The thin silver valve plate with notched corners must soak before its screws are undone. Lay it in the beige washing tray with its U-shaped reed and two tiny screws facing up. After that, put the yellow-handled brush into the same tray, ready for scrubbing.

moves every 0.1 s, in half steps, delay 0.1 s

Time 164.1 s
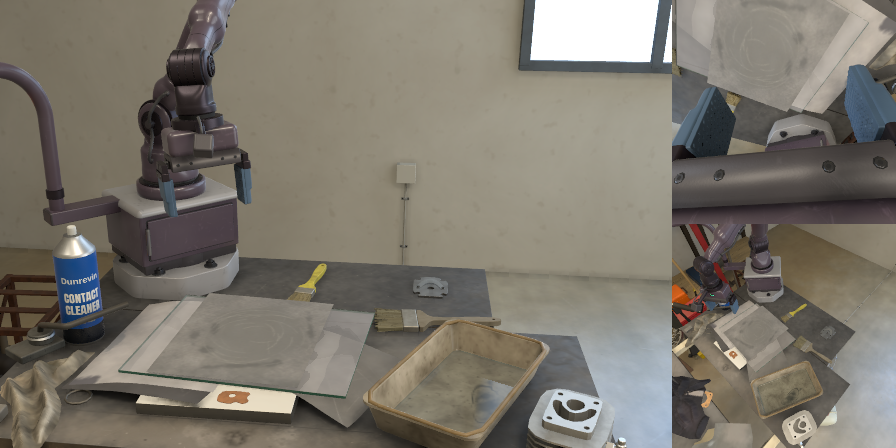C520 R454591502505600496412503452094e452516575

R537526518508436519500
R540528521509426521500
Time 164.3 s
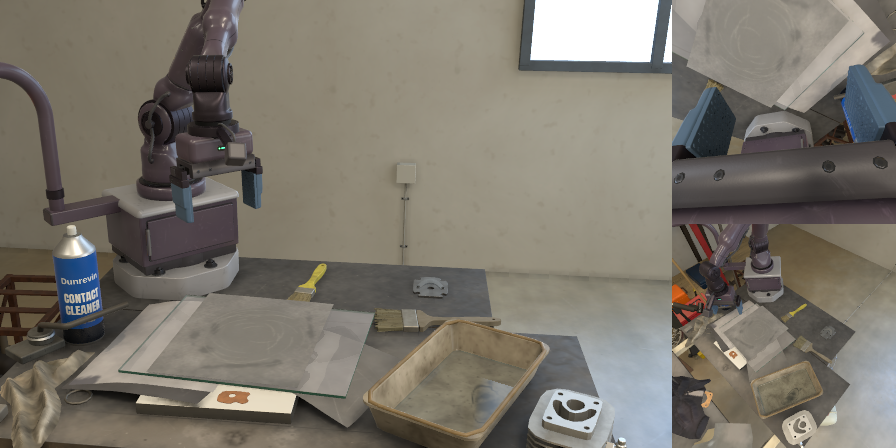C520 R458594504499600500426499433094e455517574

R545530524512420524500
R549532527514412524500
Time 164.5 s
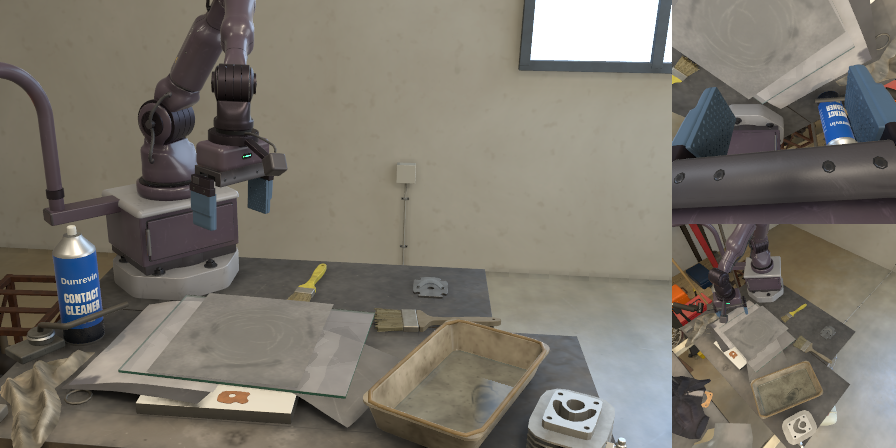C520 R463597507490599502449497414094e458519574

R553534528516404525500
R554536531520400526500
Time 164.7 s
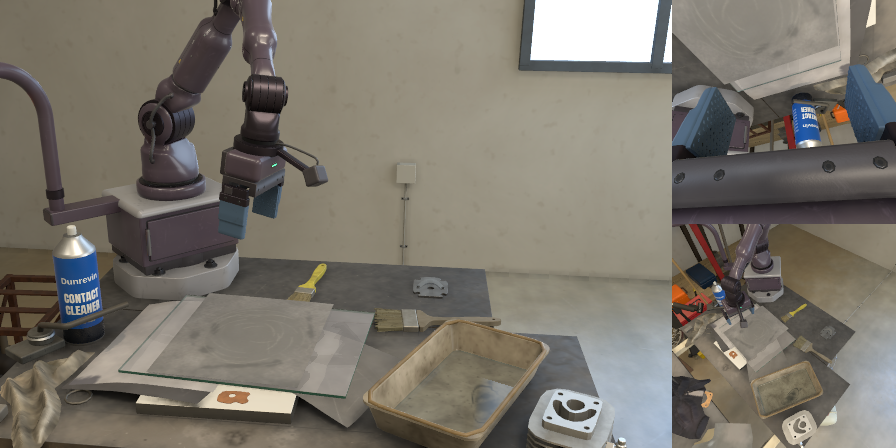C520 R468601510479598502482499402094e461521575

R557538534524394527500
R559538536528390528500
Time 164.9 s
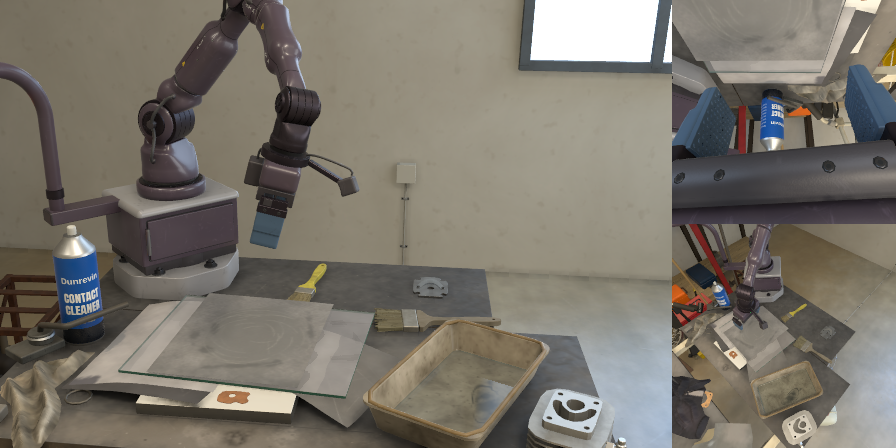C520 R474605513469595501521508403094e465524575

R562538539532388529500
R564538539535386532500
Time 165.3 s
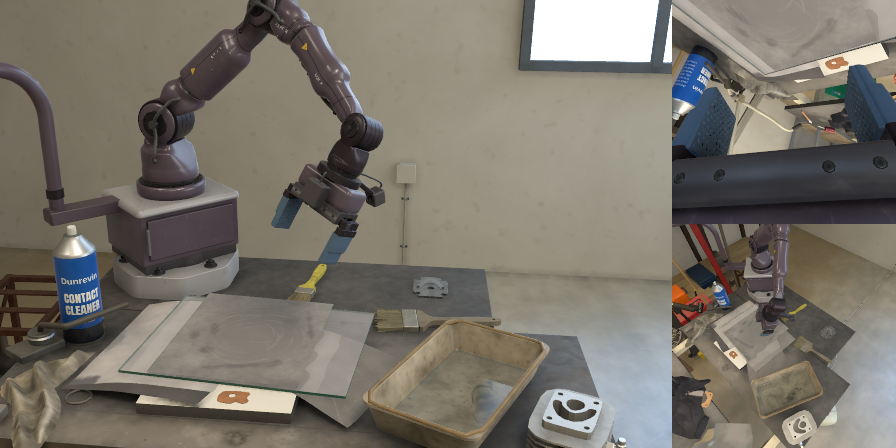C520 R488613522451586489580540455094e472531577

R570540549540384535500e532532512
R573540554540386537500e533534517
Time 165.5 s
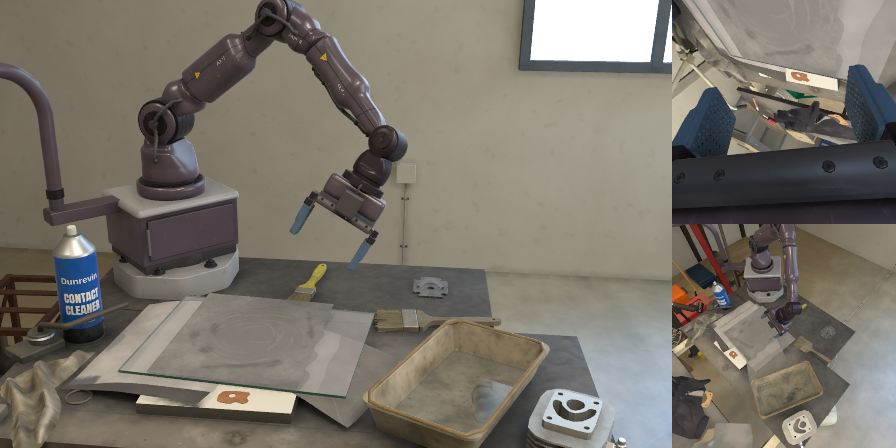C520 R496617527447582479584554499094e476534578

R574540557539388539500e530536518
R573540560539390541500e530536518
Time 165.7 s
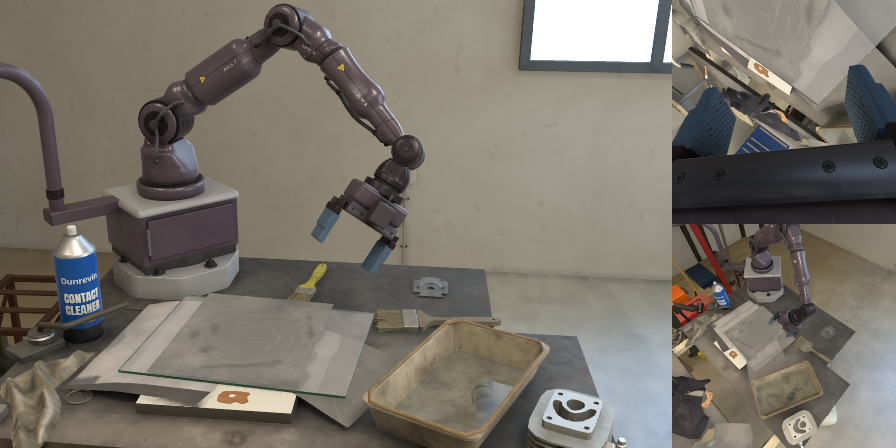C520 R504622533446578467567563540094e479538580

R571538562538394543500e528536520
R570536566534398542500e525534521
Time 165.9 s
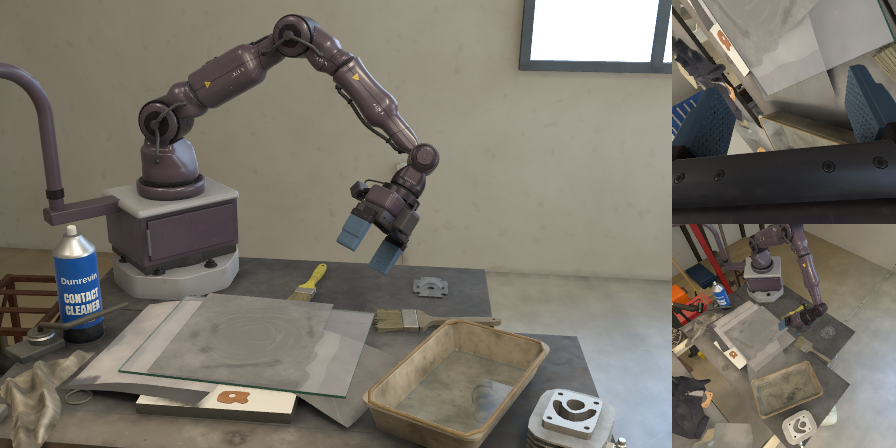C520 R511626540449574457534563570094e482542583

R569534570533404542500e523534523
R564532571529408541500e521532522
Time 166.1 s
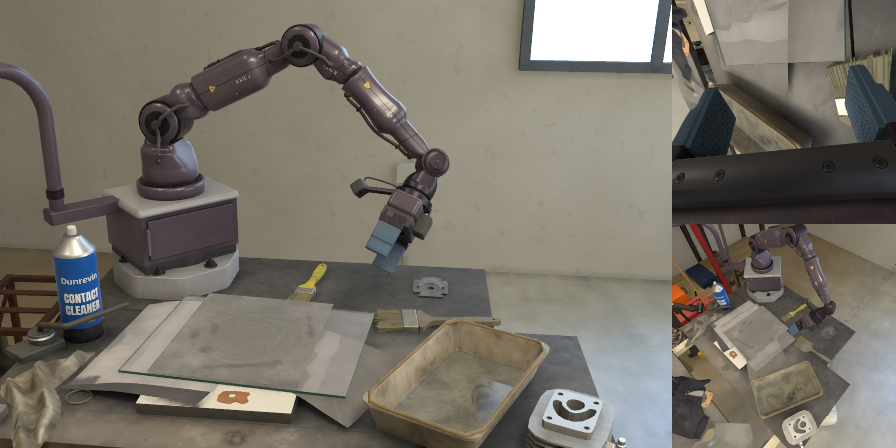C520 R519629547455573448497556582094e485546585

R560530571525414540500e517530521
R556528570521418537500e515530521
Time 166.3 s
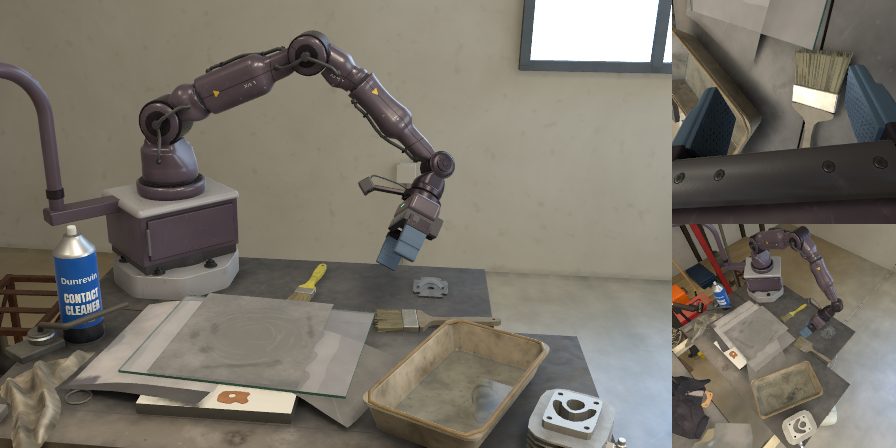C520 R525633555462571441462546580094e487549587

R550524569520424536500e513528520
R544522567516430533500e512526518
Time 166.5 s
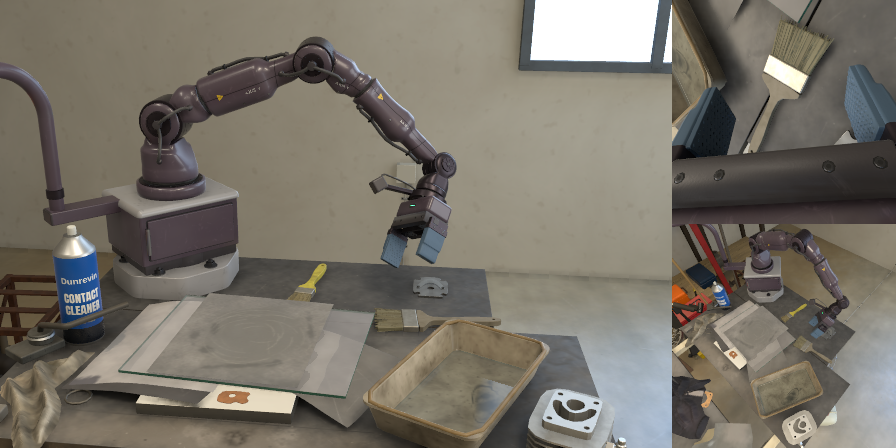C520 R531635563470571437435533568094e488552589

R540518562513438530500e510524517
R535516557509444527500e508522517
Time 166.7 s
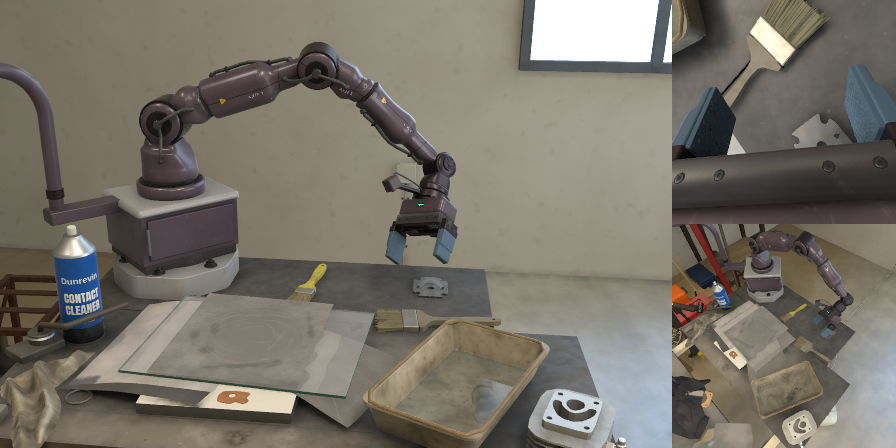C520 R535637569477571434417521552094e490555591

R532514552508450523500e507520514
R525512546505458520500e505516512
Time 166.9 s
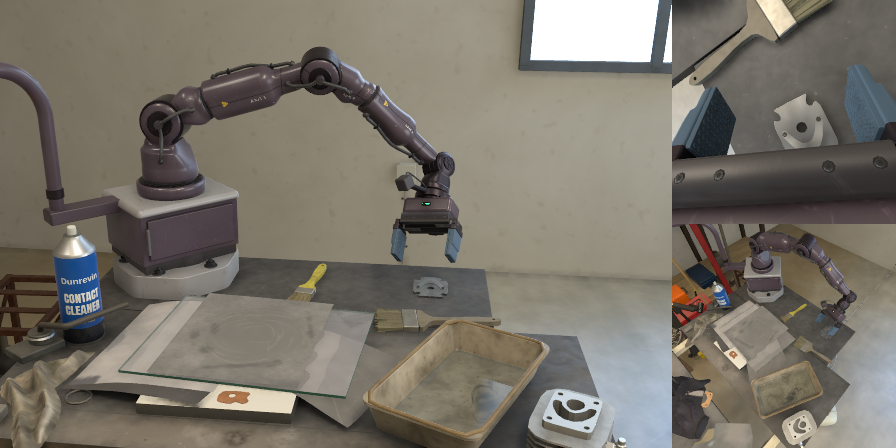C520 R539639575483571432407512536094e490557593

R521508539504466516500e506514510
R517506531503472513500e504510509
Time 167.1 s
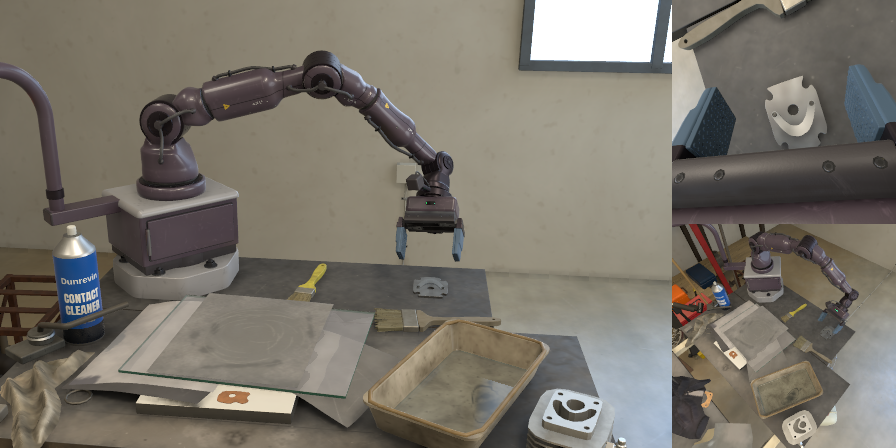C520 R541640579488572431403506523094e491559594

R512504524504478509500e502506507
R507504514502486507500e501504502
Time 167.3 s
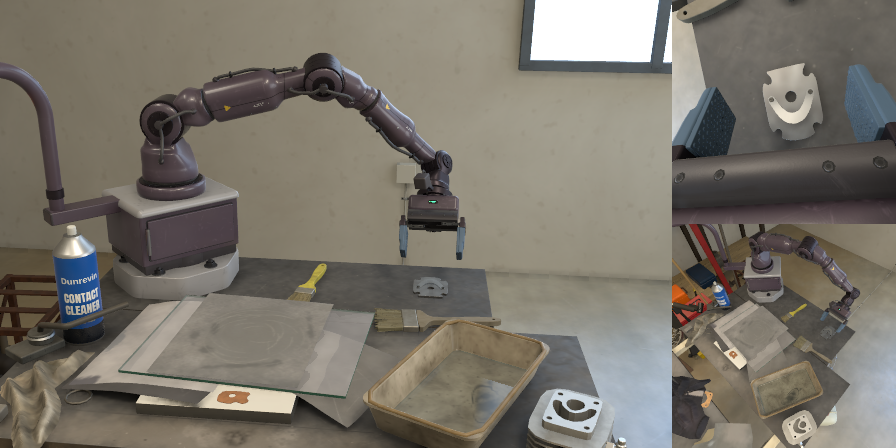C520 R543640582491572431401501515094e491559595

R504502507
hold
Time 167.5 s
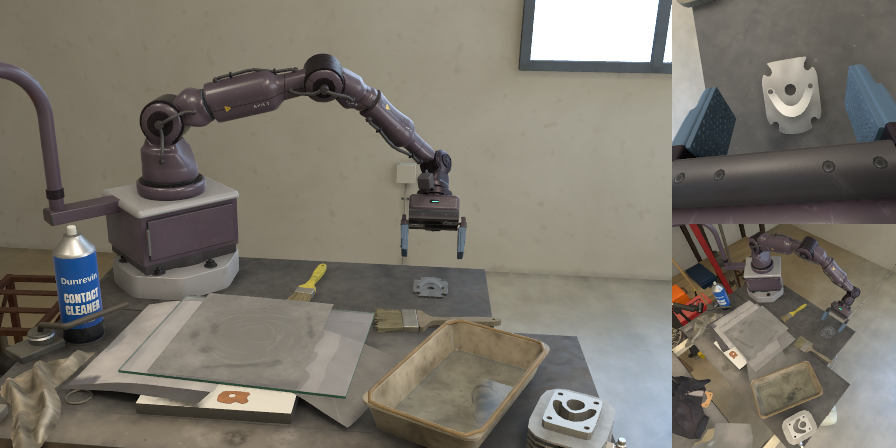C520 R543641583492572431401500512094e491560595

R500500500500500500500
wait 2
R498516491500500500486
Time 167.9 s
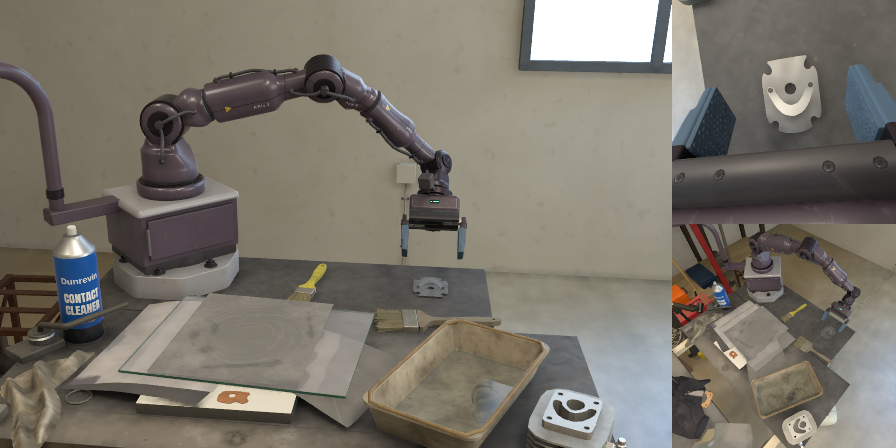C520 R543641583492572431401500512094e491560595

R494534482
R493542478
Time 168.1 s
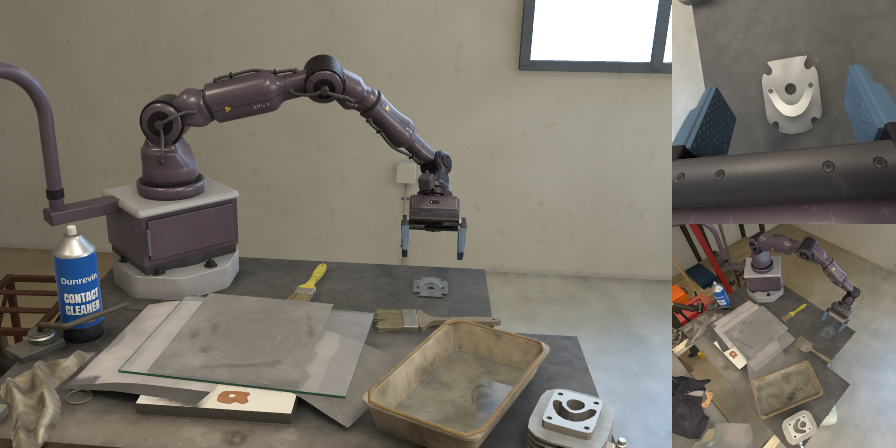C520 R543643582492572431401500512080e492562595

R497542481
R500536485
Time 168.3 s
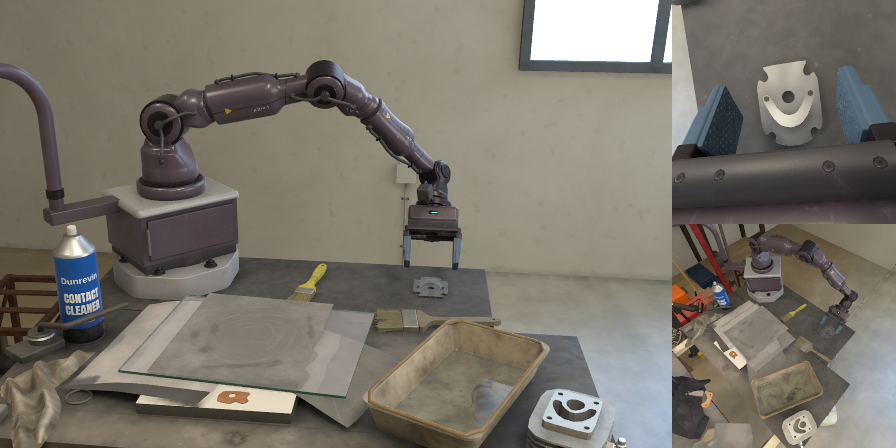C520 R542647580491572431401500512080e492564594

R498530491
R500524494
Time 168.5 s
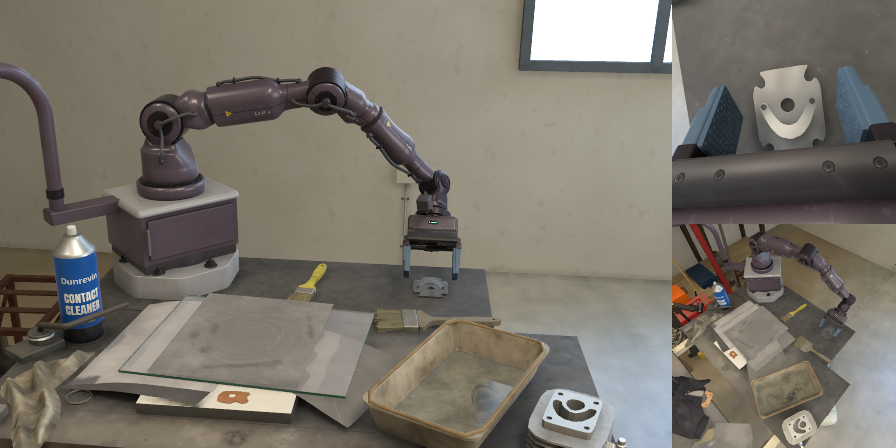C520 R542651578491572431401500512080e493567594

R499518496
hold
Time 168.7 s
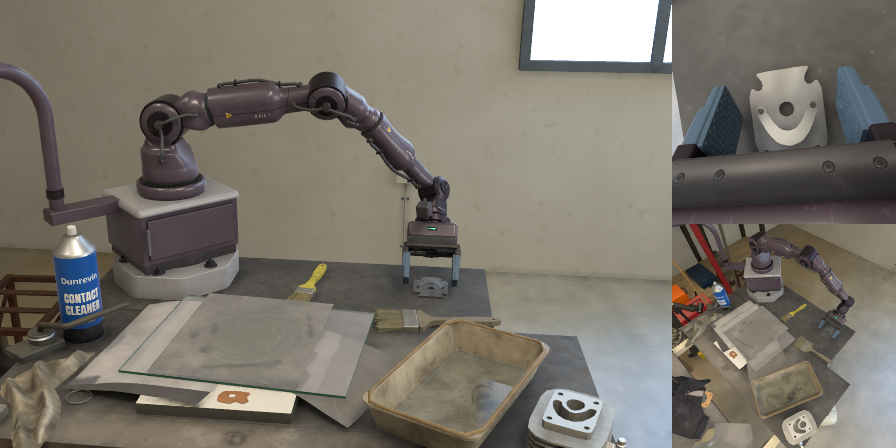C520 R542653577491572431401500512080e493568594

R500502500
hold
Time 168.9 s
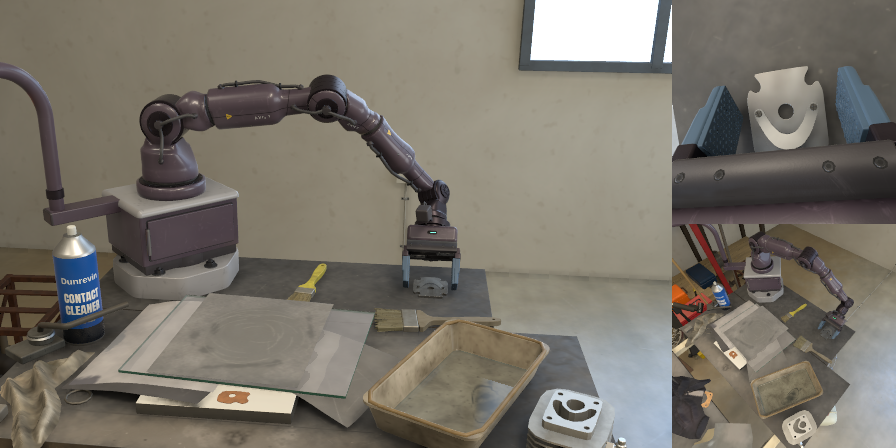C520 R542654577492572431401500512080e493569594

hold
R500500500498500499460
R500500500498500499460
R500500500500500500460
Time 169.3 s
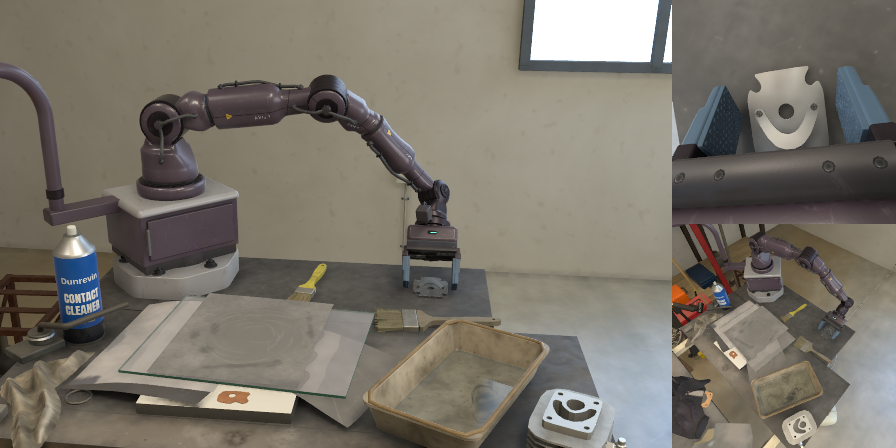C520 R542654577492571430401500512070e493569594

R500500500500500500490
R501490498500500500490
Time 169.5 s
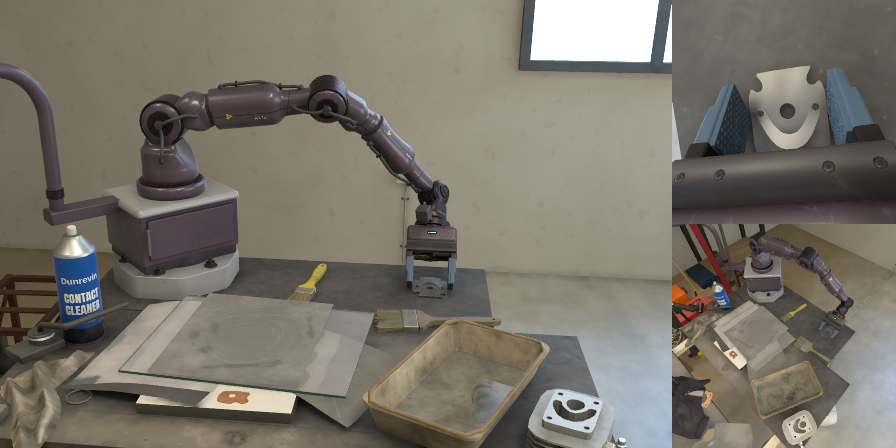C520 R542654577492571431401500512066e493569594

R501472498500500500490
R503450490500496500500
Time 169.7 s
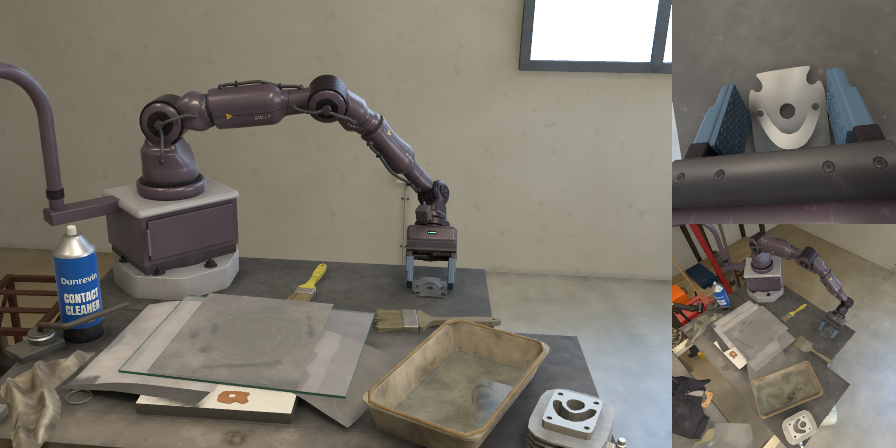C520 R542653577492571430401500512066e493567594

R503436482500490500500
R507430465500486500500
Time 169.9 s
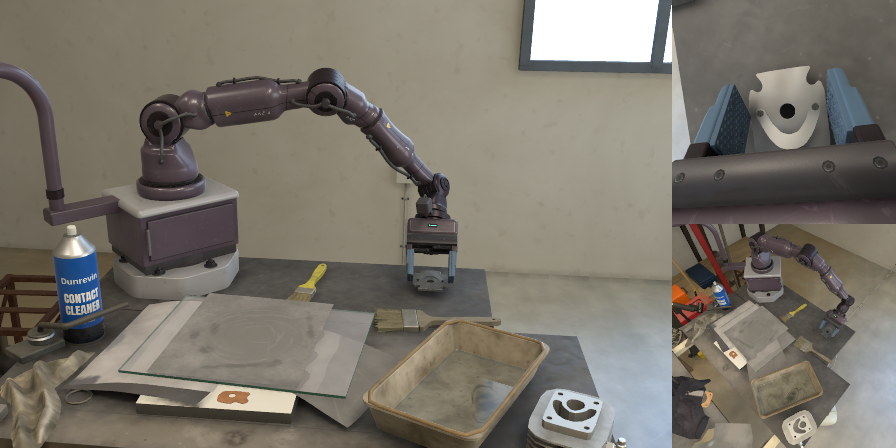C520 R542647576493571430400500510066e491560592

R511432441500482500500
R515444419500478500500e474450450
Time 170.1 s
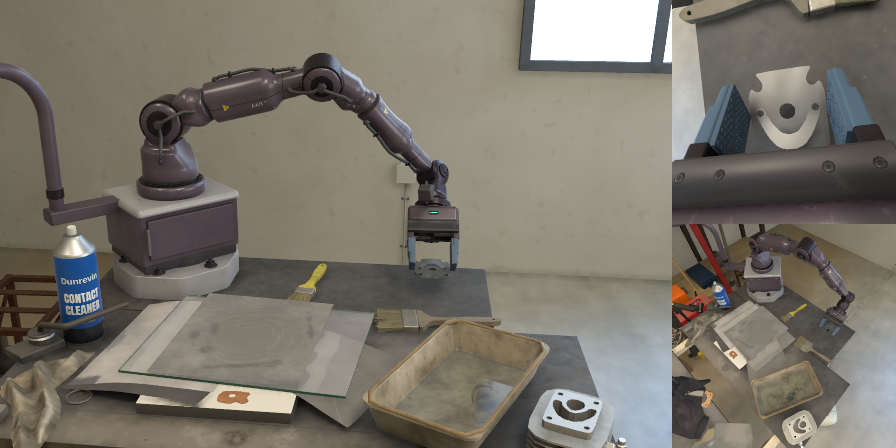C520 R543640572498572430400500504066e489554589

R515462405500476500500
R517478397500474500500
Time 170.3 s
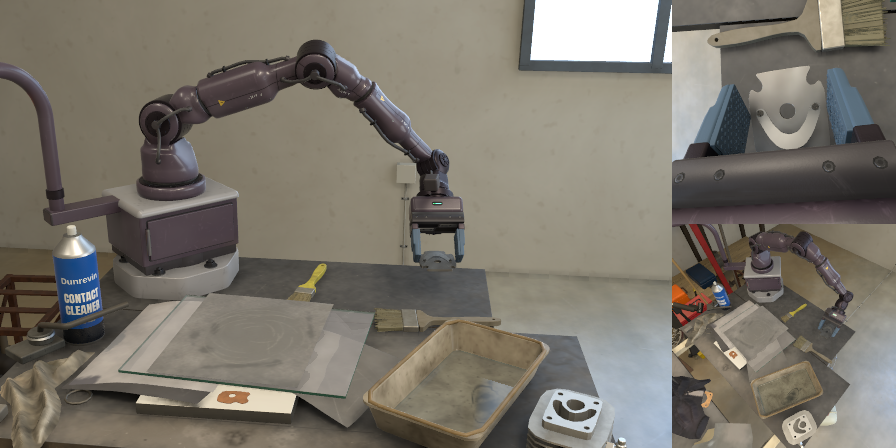C520 R545634562504572430400500495066e486550583

R518488393500474500500
R518496393500476500500
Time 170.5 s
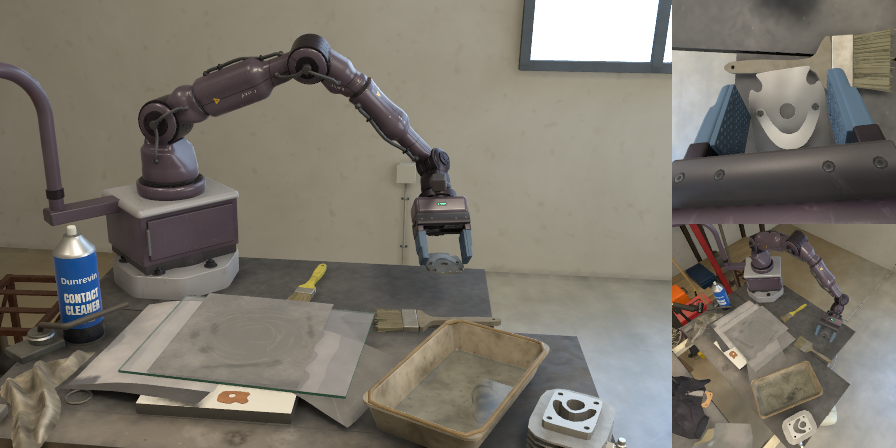C520 R546632551510572431401500485066e484548577

R519498395500476500500
R518500393500476500500
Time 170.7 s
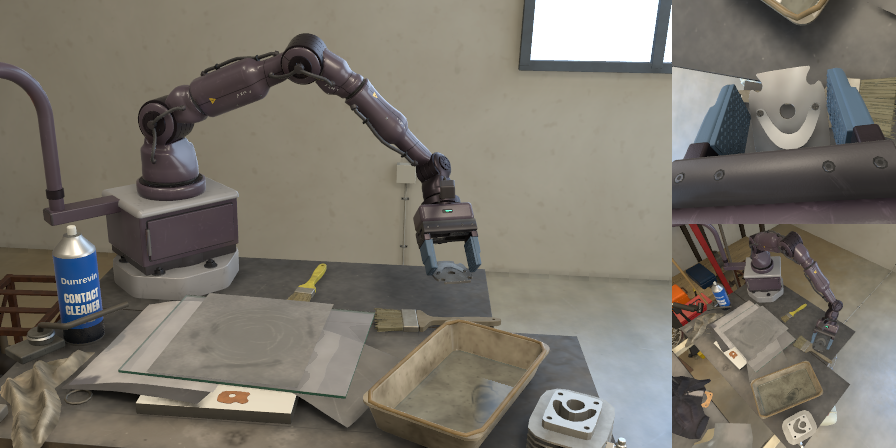C520 R548632539516572432403500477066e483549572

R518502393501474498500
R517504395501474498500
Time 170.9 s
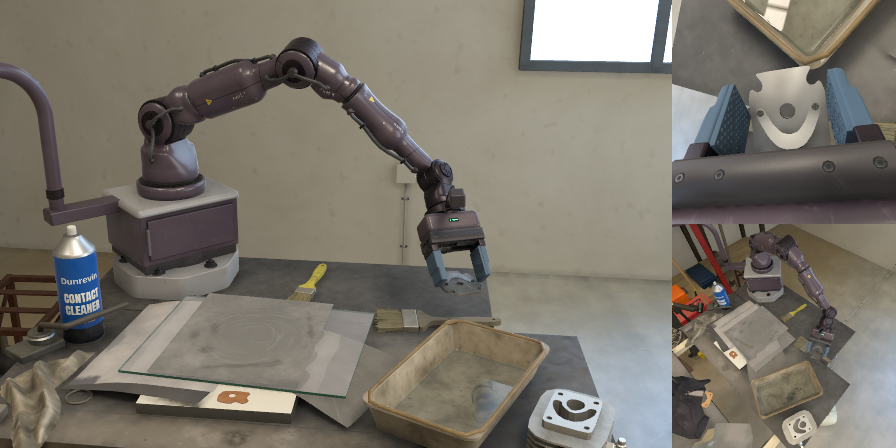C520 R550632528522572434405500468066e481551566

R517506395500476500500
R518506401500478500500
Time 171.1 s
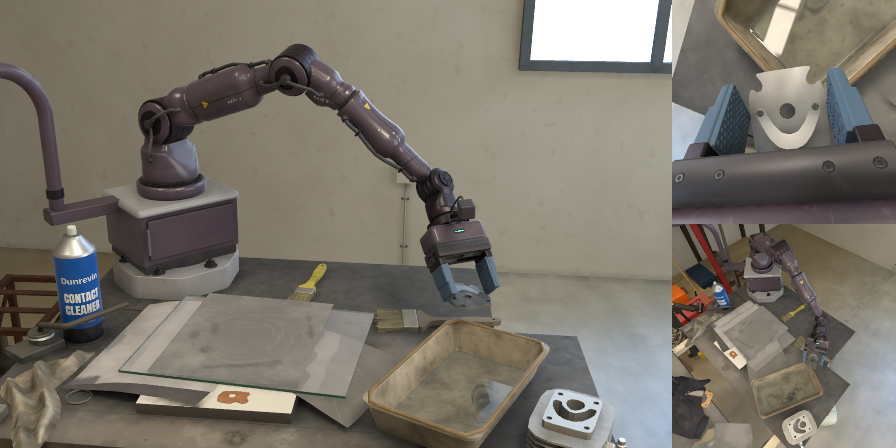C520 R552633516529572437409500459066e479554560

R515508411500478500500
R513508425501480498500
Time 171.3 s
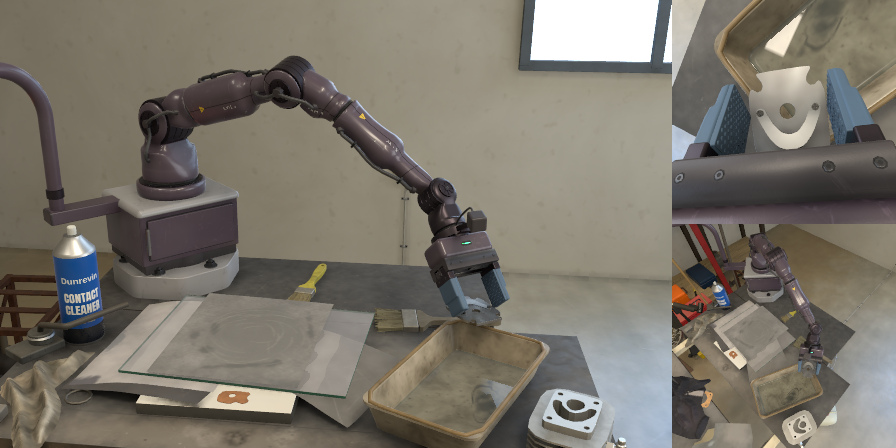C520 R554634506533572439412500452066e477559555

R512508437499484498500
R509506457498490499500
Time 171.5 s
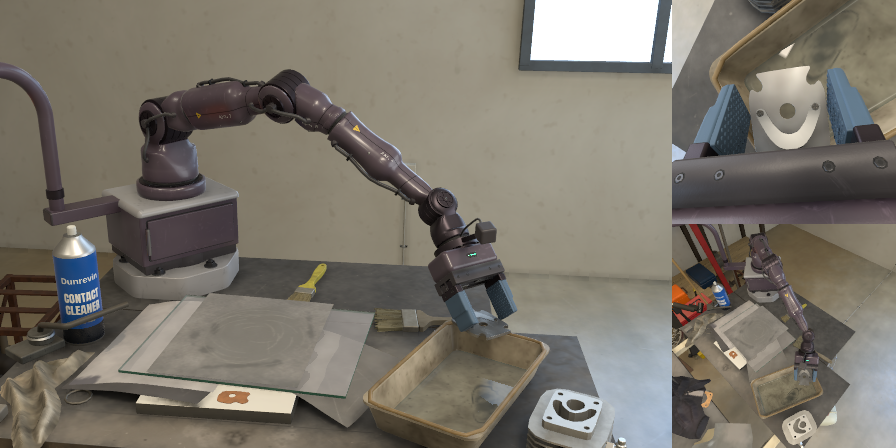C520 R555635498538572442416500446066e476564551

R505502481500496500500
hold
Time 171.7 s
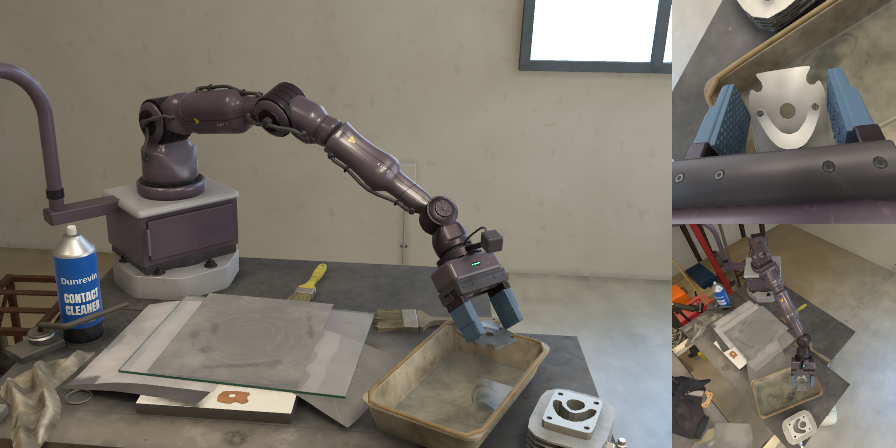C520 R556635494540571442418500443066e475566550

hold
R499500502
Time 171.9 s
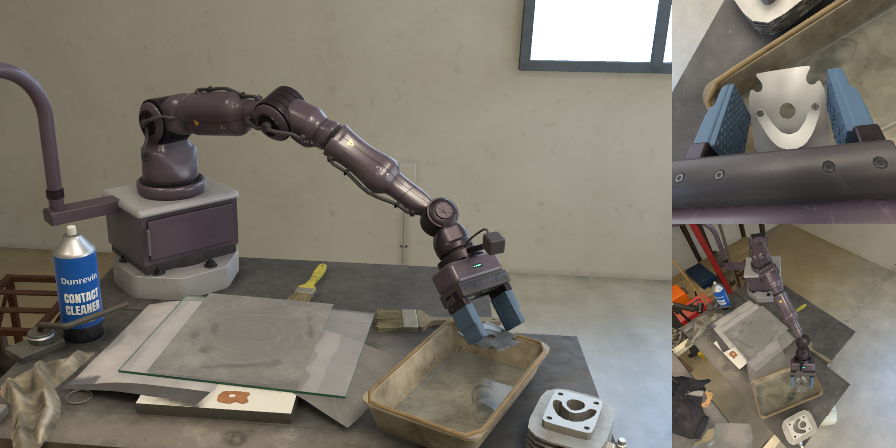C520 R556635494540572443418500443066e475566550

hold
hold
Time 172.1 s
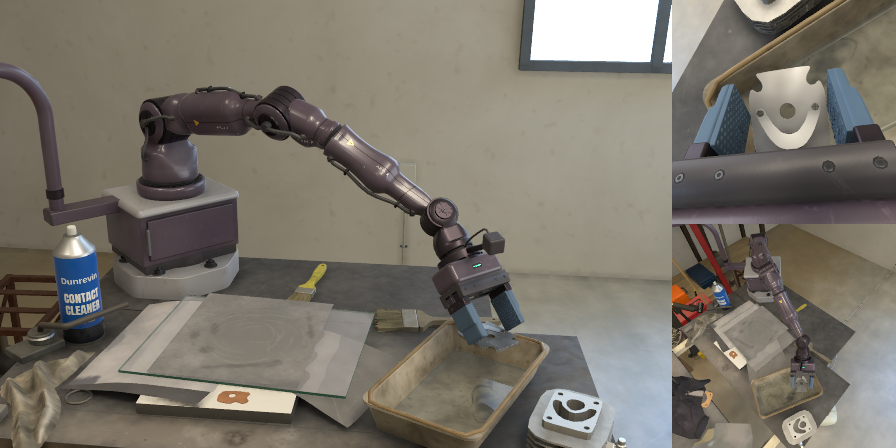C520 R556635494540572443418500443066e475566550

R500522500
R499546498
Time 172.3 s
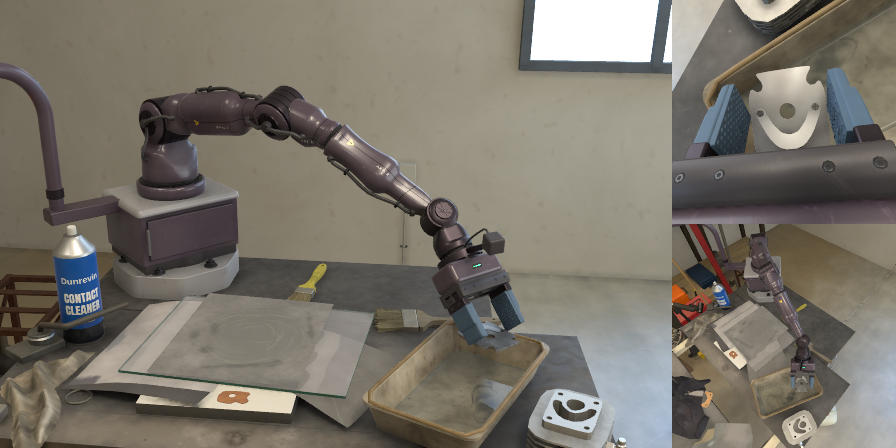C520 R556637494540572443418500443066e476567550

R499558498
R501554498
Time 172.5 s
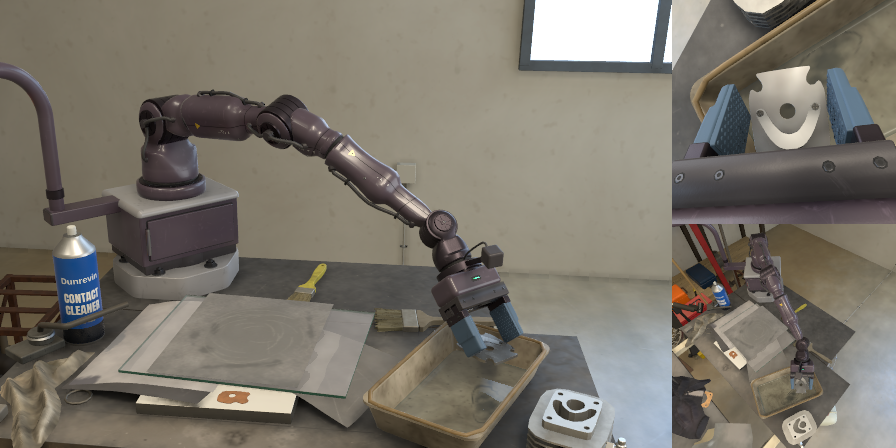C520 R556643494540572443418500443066e477572550

R500546500
R500538500
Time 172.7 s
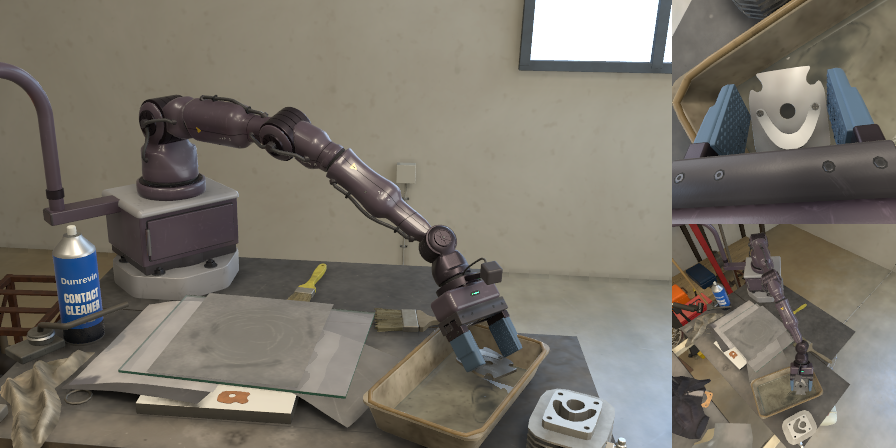C520 R556649494540572443418500443066e478577551

R500528500
R500522500
